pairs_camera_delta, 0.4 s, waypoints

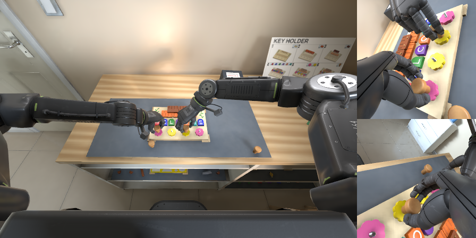R 34 39 594, 1 59 81, -90 35 -24, 29, tips 12 18 104, 20 60 105, 6 60 105, -8 34 54, -18 33 49. L -95 42 594, -2 59 80, -68 58 -45, 28, tips 14 -19 105, 20 -58 105, 5 -61 106, -8 -36 47, -18 -35 43. Base. Head 0 54. Camera 572, 0 -59 -81

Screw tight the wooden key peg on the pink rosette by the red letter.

R: position x=-2 y=-1 z=-1 rotation rx=-0.3 ry=-20.4 rz=-27.2 thumb thumb_x=+0 thumb_y=+1 thumb_z=+0 index index_x=+0 index_y=+0 index_z=+0 ring ring_x=+0 ring_y=+0 ring_z=+1 little little_x=+0 little_y=+0 little_z=+0 | L: position x=-1 y=-3 z=+0 rotation rx=+1.5 ry=-20.0 rz=-28.4 grip=-2 thumb thumb_x=+0 thumb_y=-1 thumb_z=+0 index index_x=-1 index_y=+2 index_z=-1 middle middle_x=+0 middle_y=+3 middle_z=-1 ring ring_x=+0 ring_y=+1 ring_z=+0 little little_x=+0 little_y=+0 little_z=+0 | base forward=+0 left=+0 turn_left=+0.0
